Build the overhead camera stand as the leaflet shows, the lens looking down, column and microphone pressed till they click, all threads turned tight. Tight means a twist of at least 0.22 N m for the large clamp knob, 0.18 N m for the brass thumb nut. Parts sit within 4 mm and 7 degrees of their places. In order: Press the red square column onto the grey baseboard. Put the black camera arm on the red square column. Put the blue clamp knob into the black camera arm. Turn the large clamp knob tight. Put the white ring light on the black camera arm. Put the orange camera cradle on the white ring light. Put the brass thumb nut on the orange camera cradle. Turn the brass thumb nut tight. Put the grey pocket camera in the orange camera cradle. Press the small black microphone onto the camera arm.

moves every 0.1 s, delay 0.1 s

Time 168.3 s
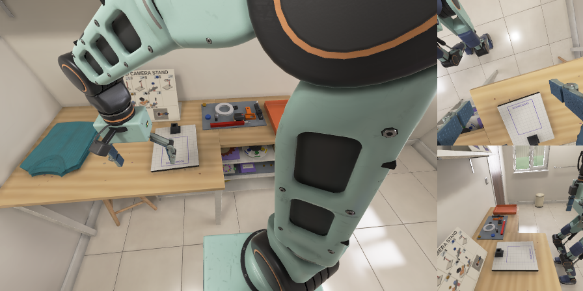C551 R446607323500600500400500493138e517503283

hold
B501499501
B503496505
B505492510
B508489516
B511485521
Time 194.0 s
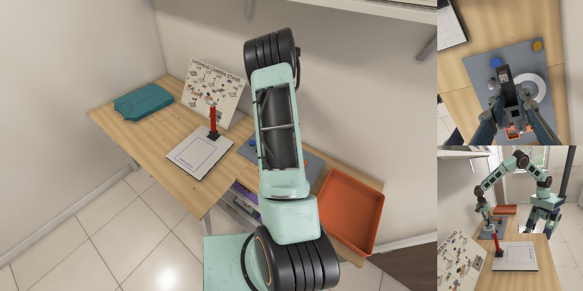C551 R554649408509599494558500582023e524540339

R448476517500466500500
R448474515500466501500
R448473512500466501500
R448471508501466500500
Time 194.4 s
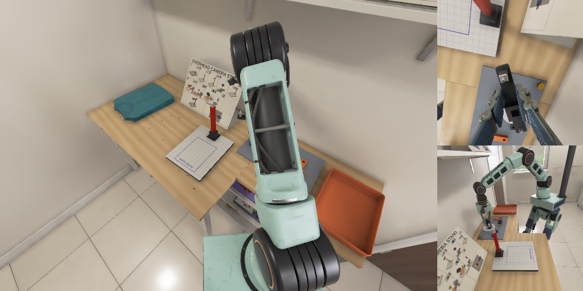C551 R532638415510599499510500599023e517536335

R447470503500466500500
R450468497500467501500
R453467492500466501500
R460467483500468500500
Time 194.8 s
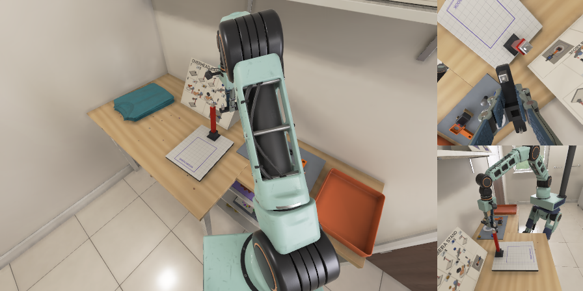C551 R509625415509599505459499591023e512531329

R468470476500471500500
R480476473500476501500
R491484474499481500500
R498496480499487500500
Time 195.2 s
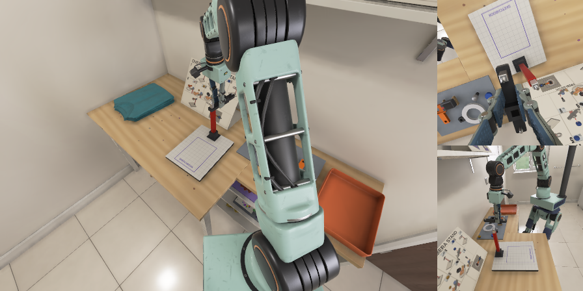C551 R498613405506599509426498567023e512520318

R500505488499492500500
R502506495
R501502499
hold
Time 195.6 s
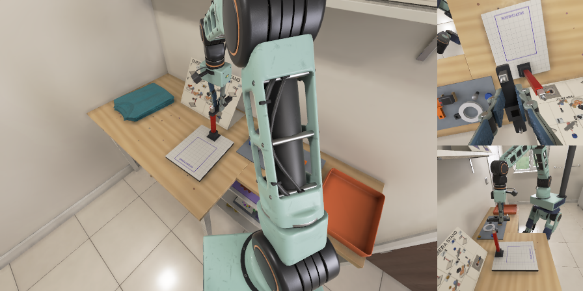C551 R498614401505599509419499559023e513516313

hold
R491501509
R483501519500500499500
R478503523
R478503523
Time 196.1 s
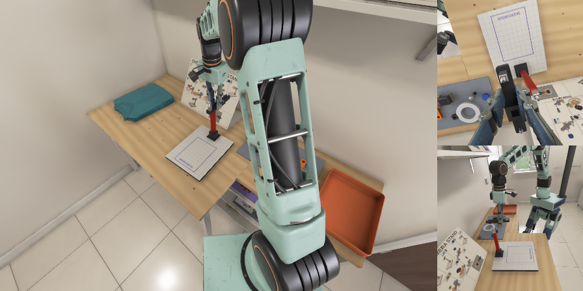C551 R494614405506599508419500559023e511520317

R484501518
R489501512500500500500
R494503506
R497505504
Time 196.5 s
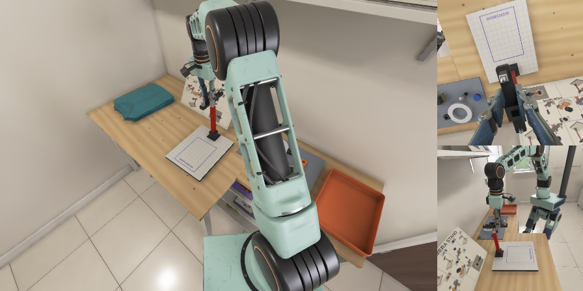C551 R487615412507599508419501559023e507527325

R499508502
R500512500
R500513500
R500511500
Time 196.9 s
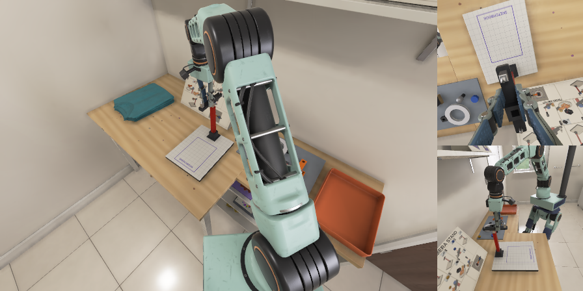C551 R486619413507599508419501559023e506529326

hold
R500509500499500500500
hold
hold
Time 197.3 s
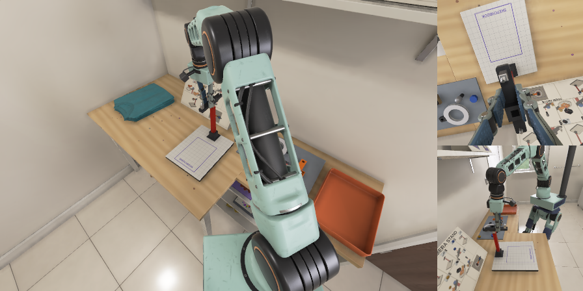C551 R486620414507599510419500559023e506529326

R500503500
R500498500498500501500
R500498500498500502500
R500499499498500502500
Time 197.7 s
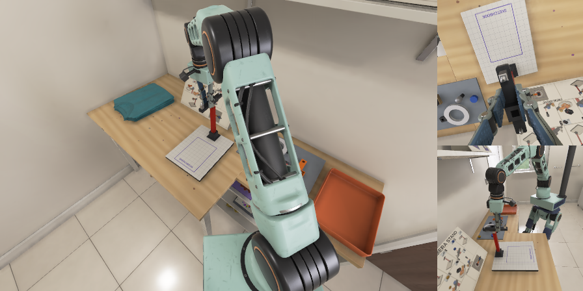C551 R486619413507599509419501559023e506529326

R500504499
R500507500
R500507500
hold
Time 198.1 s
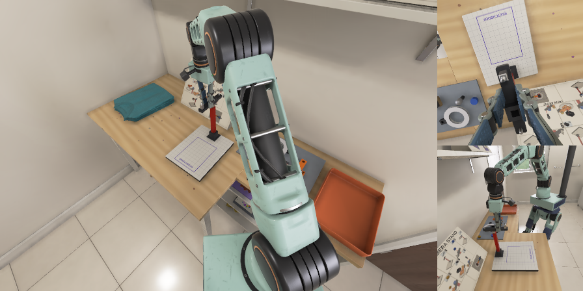C551 R485620413506600507420500559023e506529327

hold
hold
R500503500
R500509501
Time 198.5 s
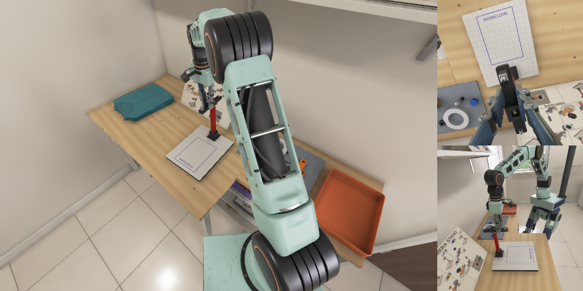C551 R486622413505600506419500559023e507530327

R500510501
R500507501
R500504500
hold
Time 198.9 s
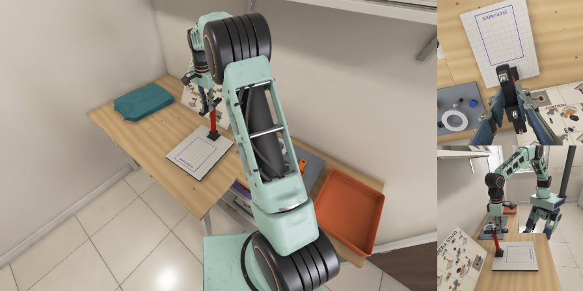C551 R486625413505600507420500559023e506531328

R500501501500500500500
hold
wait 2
R500500500500500500513
hold
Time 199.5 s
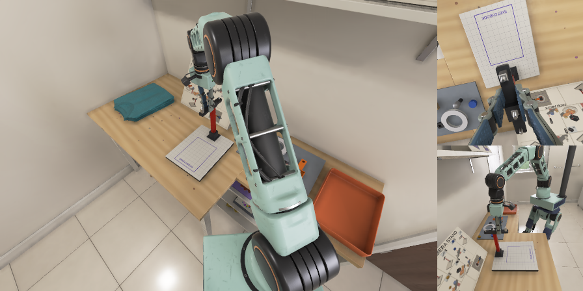C551 R485625413505600507420500560023e506531328

hold
hold
R500498500
R500489500
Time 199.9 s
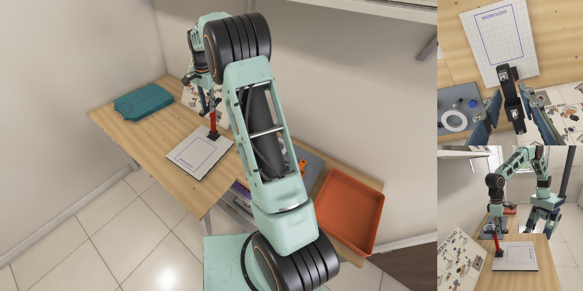C551 R486625413505600507420500560036e506531327

R500479500
R501476499500499500500
R504481498500496500500
R511490493499492500500
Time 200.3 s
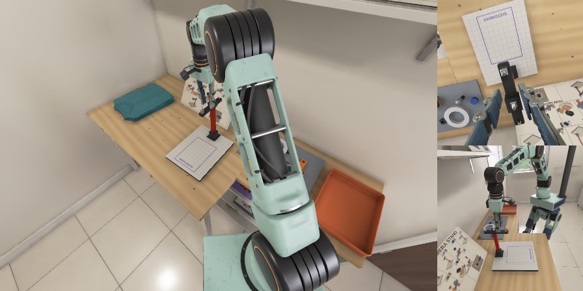C551 R486618413505600507419500559036e507529326

R520497488499489500515
R530503483499484501500
R539507480499479501500
R547512480499476500500
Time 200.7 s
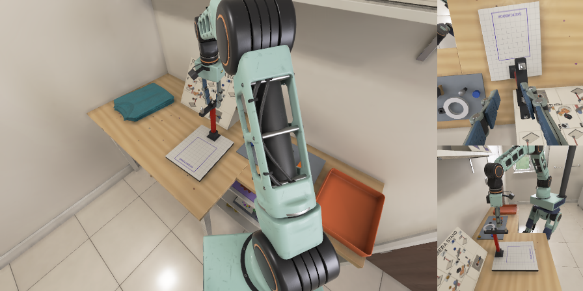C551 R494616408504600507410500544050e513523321

R550515482498474500500
R551519486498473500500
R550522490498474500500
R548527495498474500500
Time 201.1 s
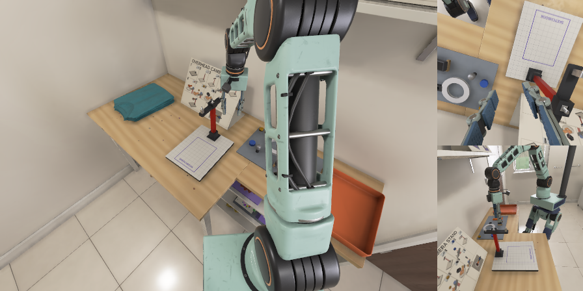C551 R515623401501600506400500507051e525517317

R545533499498473500500
R540539505499473499500
R535543509499473499500
R528546513499474499500
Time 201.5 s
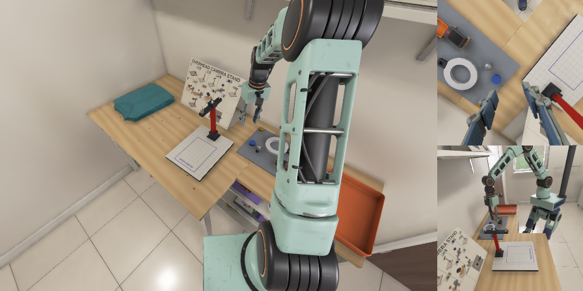C551 R535637400499600503405500467051e536521323

R521548515499474499500
R513546514499476499500
R508542513500480499500
R504532508501487499500
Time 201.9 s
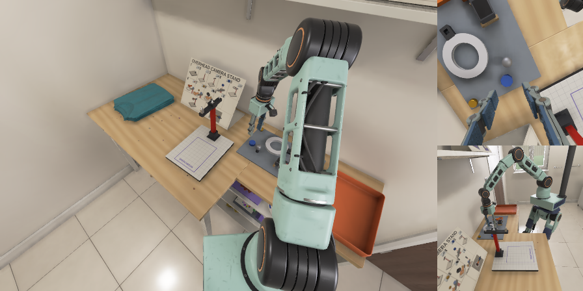C551 R544657406499600500425499434051e544535335

R501521503501494499500
R500510501
hold
hold
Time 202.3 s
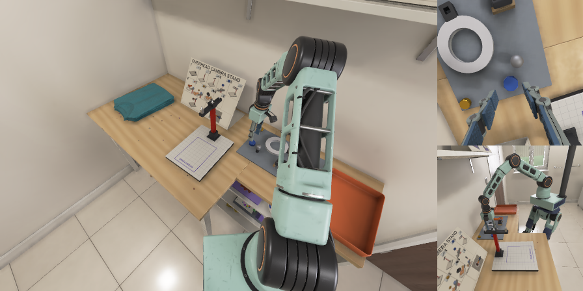C551 R545667409500600500434500425051e546542340

hold
R499509499
R499519498
R500523498
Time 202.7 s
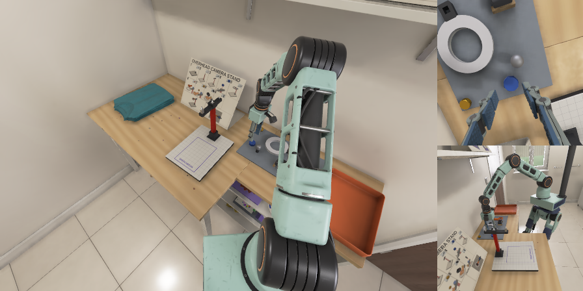C551 R545669409500600500434500425051e546543340

R500521500
R500519500
R500516500
R500509500
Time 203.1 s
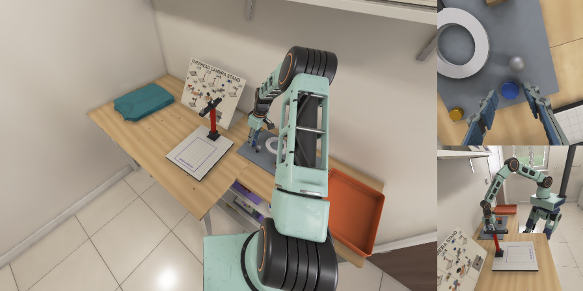C551 R545678408500600500434500425051e546548343

hold
hold
R499500500500500500460
R500500500500500500460
R500500500500500500460
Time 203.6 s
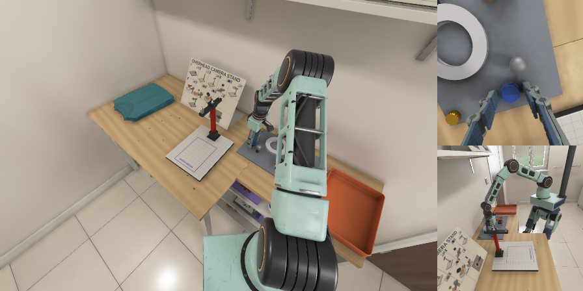C551 R545681408500600500434500425051e546550344

R500500500500500500460
R500500500500500500465
hold
hold
